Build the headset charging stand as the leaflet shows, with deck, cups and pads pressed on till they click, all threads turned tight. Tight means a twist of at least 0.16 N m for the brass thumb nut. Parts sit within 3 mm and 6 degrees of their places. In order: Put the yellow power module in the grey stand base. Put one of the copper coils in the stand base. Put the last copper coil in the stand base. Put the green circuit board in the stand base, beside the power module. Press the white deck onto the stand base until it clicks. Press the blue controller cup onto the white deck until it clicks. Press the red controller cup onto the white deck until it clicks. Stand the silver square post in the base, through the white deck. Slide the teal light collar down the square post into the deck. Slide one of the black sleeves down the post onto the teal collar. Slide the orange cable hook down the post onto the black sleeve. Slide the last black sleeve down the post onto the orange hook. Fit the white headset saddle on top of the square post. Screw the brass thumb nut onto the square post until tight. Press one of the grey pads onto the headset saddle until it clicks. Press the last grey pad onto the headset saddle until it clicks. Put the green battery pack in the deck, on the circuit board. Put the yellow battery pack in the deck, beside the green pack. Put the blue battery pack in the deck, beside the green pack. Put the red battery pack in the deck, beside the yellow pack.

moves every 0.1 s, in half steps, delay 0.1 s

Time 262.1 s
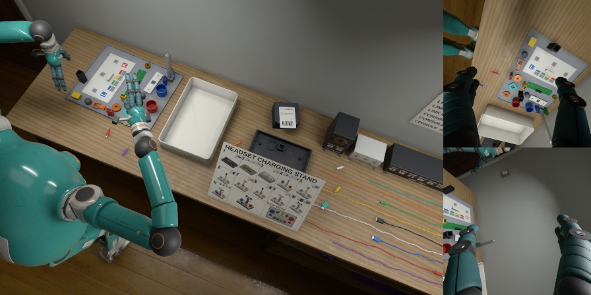C565 R433755423462492592528404503126t500425646i512574647m488574647e474765297 L356797470500600500499500600126t500575645i512426647m488426647e284751466

R438456455539456486500
R434470453536454478500
R437486454533454470500
R442502457530456462500
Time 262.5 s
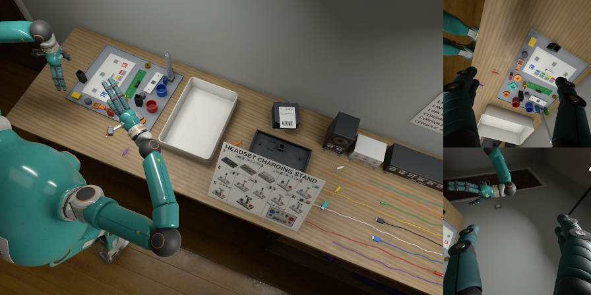C565 R419748413433479571515402485126t500425646i512574647m488574647e475765299 L356797470500600500499500600126t500575645i512426647m488426647e284751466

R447518461527458458500e515502536
R455534466520460455500e513494537
R455552463519458446500e513490540
R470564470513462445500e513494540
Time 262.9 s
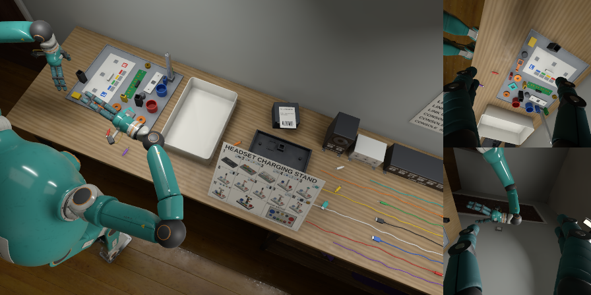C565 R408754404411496545489405470126t500425646i512574647m488574647e479765307 L356797470500600500499500600126t500575645i512426647m488426647e284751466

R486570476508466448500e510492539
R499576481504470446500e505486540
R510576486502474446500
R520576491499476445500
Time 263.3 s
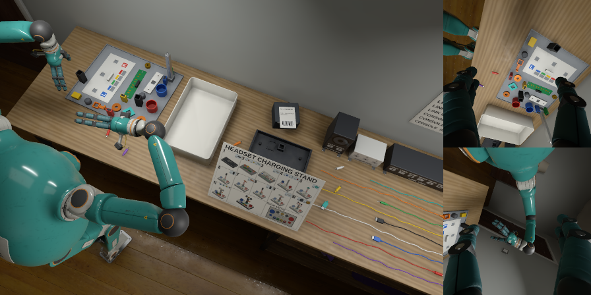C565 R407771400408530525462416461126t500425646i512574647m488574647e480763314 L356797470500600500499500600126t500575645i512426647m488426647e284751466

R533574495498480443500e502484535
R543568499496484445500e499480530
R553560503494488446500e498480528
R558554504493492447500e498482528
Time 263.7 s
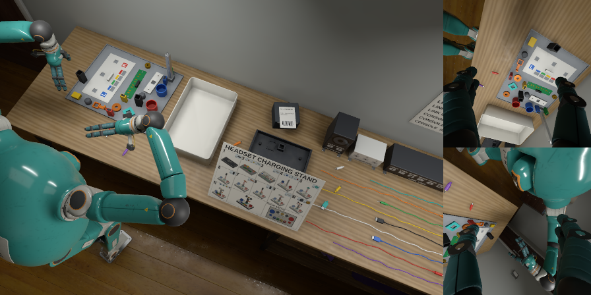C565 R416787399425565512437436457126t500425646i512574647m488574647e480760321 L356797470500600500499500600126t500575645i512426647m488426647e284751466

R562546506492494450500e495478525
R565538506493496451500
R566528508492498452500
R564520509494502456500
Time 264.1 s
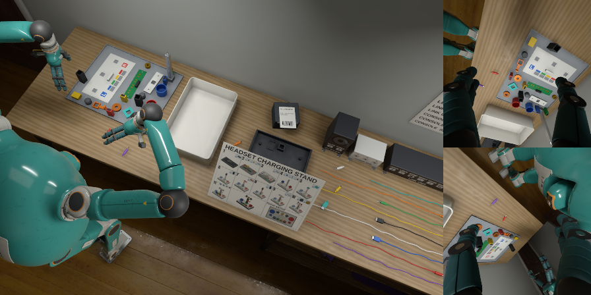C565 R431796400453588506419459458126t500425646i512574647m488574647e479756327 L356797470500600500499500600126t500575645i512426647m488426647e284751466

R562514509495502460500e492482517
R558506507494504463500e492480513
R554500504495504465500e493482515
R549498505496504469500e493484512
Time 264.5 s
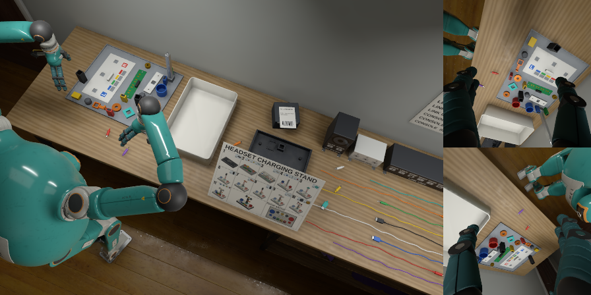C565 R444798401479598502410481461126t500425646i512574647m488574647e478752330 L356797470500600500499500600126t500575645i512426647m488426647e284751466

R542498505497504475500
R534496503498504479500
R528494502498504482500
R523494501497504485500
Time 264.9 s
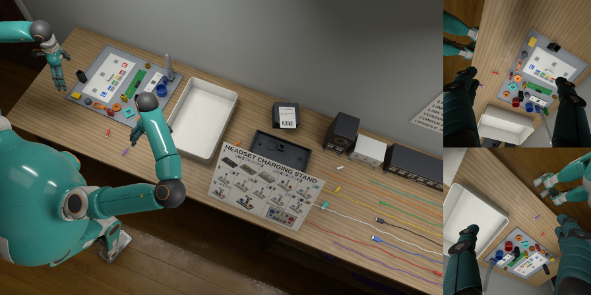C565 R453797402495600501407495464126t500425646i512574647m488574647e477750332 L356797470500600500499500600126t500575645i512426647m488426647e284751466

R516496501498502489500
R508498502
R503500501501500497500
hold
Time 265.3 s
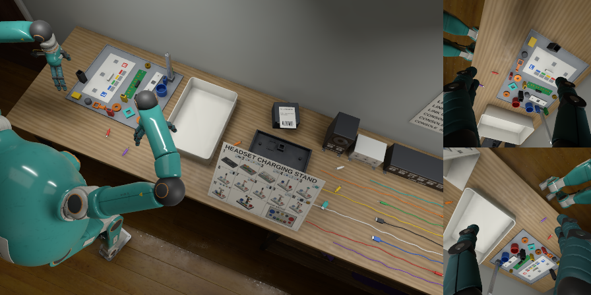C565 R455797402500600500406500465126t500425646i512574647m488574647e477750332 L356797470500600500499500600126t500575645i512426647m488426647e284751466

hold
B501501500
B508505502
B520512506
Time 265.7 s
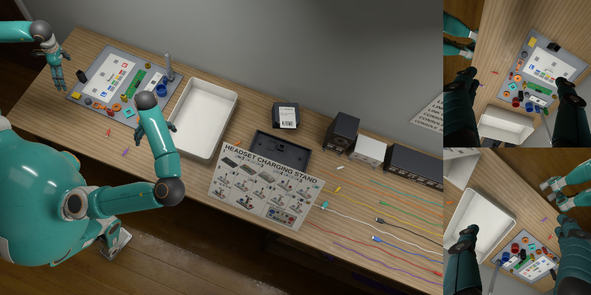C565 R455797403500600500406500465126t500425646i512574647m488574647e477750334 L356796471500600500499500600126t500575645i512426647m488426647e284751467

B532521510
B540527513
B543529513
B540526512
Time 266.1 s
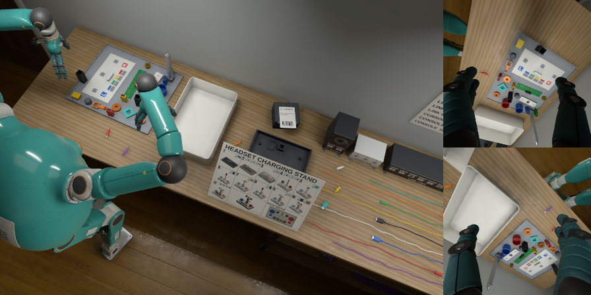C565 R453797427500600500408500462126t500425646i512574647m488574647e477750358 L352797491500600500496500600126t500575645i512426647m488426647e280751484

B531520509
B518511506
hold
hold
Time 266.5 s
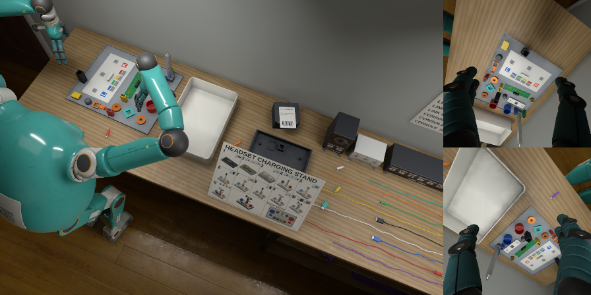C565 R452797440500600499408500460126t500425646i512574647m488574647e478750371 L350797503500600499494501600126t500575645i512426647m488426647e278751493

hold
hold
hold
hold
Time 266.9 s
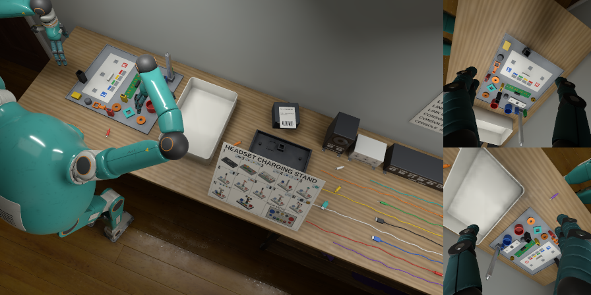C565 R452797439500600500408500460126t500425646i512574647m488574647e478750370 L350797502500600500494500600126t500575645i512426647m488426647e278751492

hold
hold
hold
hold
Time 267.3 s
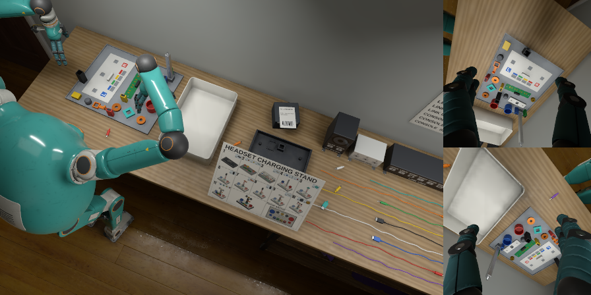C565 R452797439500600500408500460126t500425646i512574647m488574647e478750370 L350797501500600500494500600126t500575645i512426647m488426647e278751493

R500494500e504504502 L500494500
R499476498502500499500e509508506 L500476496502500499500e502508511
R496458498e510504508 L500458496e503510517
R497450499502500499500e507498512 L499450498502500499500e506502513
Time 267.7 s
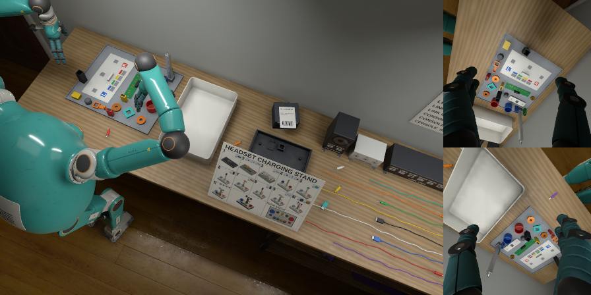C565 R452791438501600501408501460126t500425646i512574647m488574647e479751372 L350791501500600501494499600126t500575645i512426647m488426647e278752494

R499450498e505494511 L499450498e510494508
R500462500e502494511 L500464500e509492506
R502484503498500501500e500496507 L502486503497500502500e507496500
R503506505497500502500e502512511 L503506505e508512505
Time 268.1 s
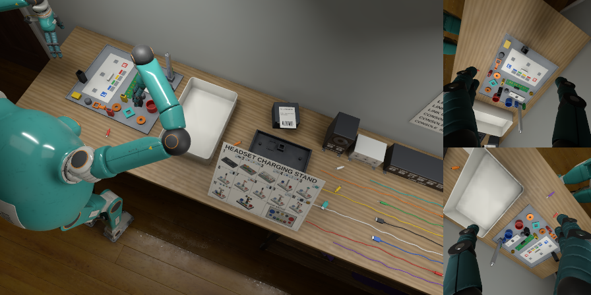C565 R452783438501600501408501460126t500425646i512574647m488574647e479749374 L350783501500600501494499600126t500575645i512426647m488426647e280750495

R502512503 L502510503497500502500e506516506
Le501506502
R500500500 L499502498500500500500
hold
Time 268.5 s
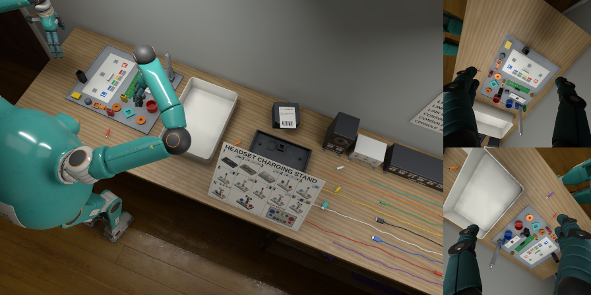C565 R452785439500600500408500460126t500425646i512574647m488574647e480751375 L350785501499600499494501600126t500575645i512426647m488426647e281752496

L499502498502506499500t500494500i500506500m500506500
L497524495500524500500t500488500i500512500m500512500e488496496
L494546490500542500500t500489500i500511500m500511500e481504495
L492564486500556500500t500490500i500511500m500511500e476520498
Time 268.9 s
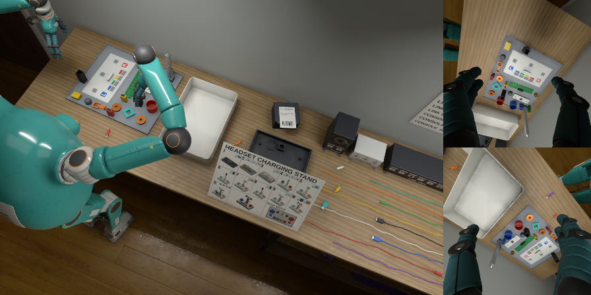C565 R452785439500600500408500460126t500425646i512574647m488574647e480751375 L349790500500600500510500599110t500565646i512437647m488437647e279752496

L491576485501566497500t500493500i500511500m500511500
L491578485501570497500t500494500i500511500m500511500
L491580482500572500500t500495500i500511500m500511500
L491578482500570500500t500494500i500511500m500511500
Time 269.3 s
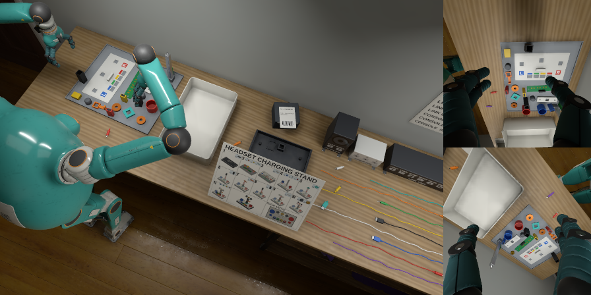C565 R452784439501600500408500460126t500425646i512574647m488574647e480751375 L347807497500600500558500581089t500556646i512450647m488450647e274759496

L491578482500570500500t500493500i500511500m500511500
L490578483502570499500t500492500i500511500m500511500
L490580483501570497500t500491500i500511500m500511500
L491578485499570498500t500491500i500505500m500505500
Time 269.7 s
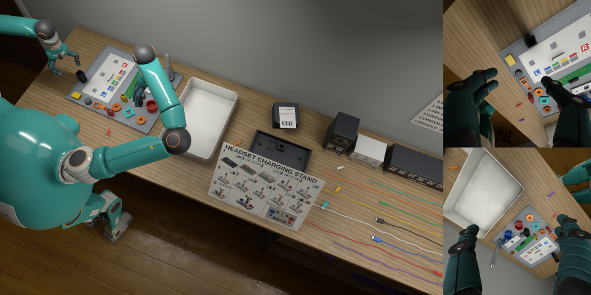C565 R452784439501600500408500460126t500425646i512574647m488574647e480751375 L345824493500600500591500541067t500547646i512463647m488463647e271767496

L491580485500572500500t500491500i500505500m500505500
L491580482502572499500t500491500
L491580482502570499500t500496499i500505499m500505499
L491580485502566499500i500501500m500501500
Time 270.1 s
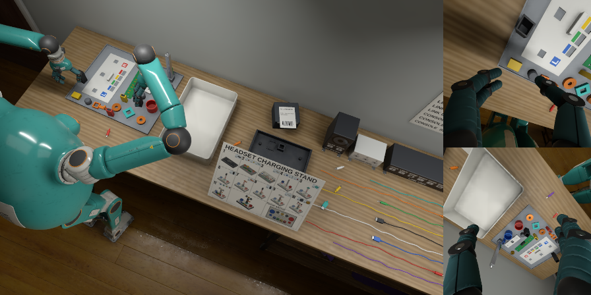C565 R452784439501600500408501460126t500425646i512574647m488574647e480751375 L344841490500600500599500489052t500537646i512468647m488468647e270775496

L492580486502558499500t500496499i500503499m500503499
L497570490502536499500t500486497i500509498m500509498
L498552497500516500500t500496500i500499500m500499500
L499526498t500501501
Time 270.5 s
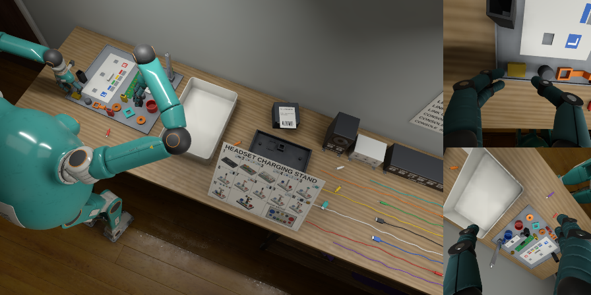C565 R452784439501600500408501460126t500425646i512574647m488574647e480751375 L343856488500600500592500461038t500529644i512473646m488473646e270783496

hold
L500500500
hold
L501504502
L501518502503500501500
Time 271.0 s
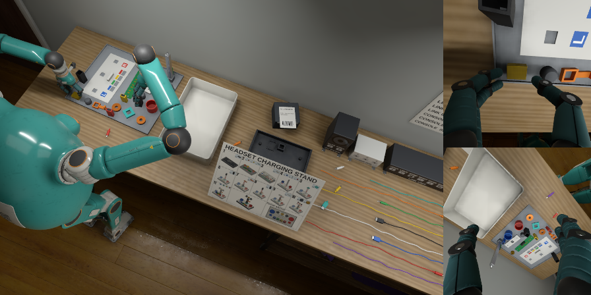C565 R452784439501600500408501460126t500425646i512574647m488574647e479751375 L342857488500600500592500461048t500533645i512468646m488468646e270784496

L502530503
L501530502501498502500
L500524500
L498512501500500500500
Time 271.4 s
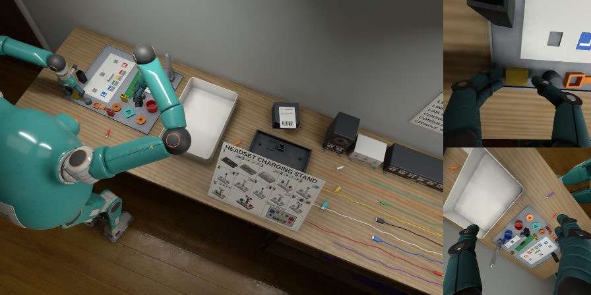C565 R452784439501600500408501460126t500425646i512574647m488574647e479751375 L343863488500600501592501462048t500533645i512468646m488468646e272787496

hold
L500500500
hold
hold
Rt500502500i500499500m500499500 Lt500498500i500501500m500501500
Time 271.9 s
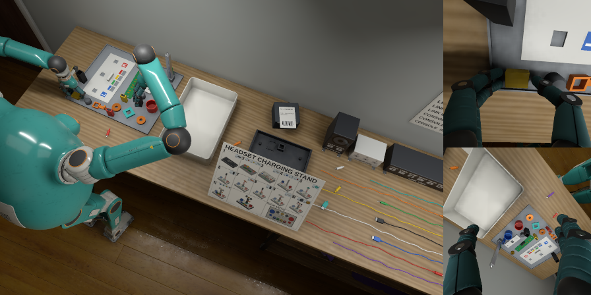C565 R452784439501600500408501460126t500425646i512574647m488574647e479751375 L343864488500600501592501461048t500533645i512468646m488468646e271787496

Rt500510500i500490500m500490500 Lt500490500i500510500m500510500
Rt500512500i500488500m500488500 Lt500498500i500502500m500502500
Rt500510499i500489499m500489499 Lt500499500i500501500m500501500
Rt500508499i500490499m500490499 Lt500497499i500502499m500502499
Rt500506500i500489500m500489500 Lt500491498i500507499m500507499
